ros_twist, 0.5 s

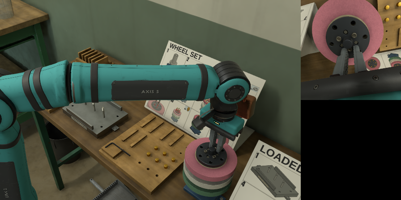R 398 -523 1008, 1 0 -100, 29 96 0, 13. Base. Camera -211 -608 1644, 70 34 -62, 44 -90 0

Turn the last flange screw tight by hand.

twist: {linear: {x: 0.000, y: 0.003, z: 0.000}, angular: {x: 0.00, y: 0.01, z: 0.52}}
gripper: {position: 0.008}
cmd_vel: {linear: {x: 0.000, y: 0.000}, angular: {z: 0.000}}
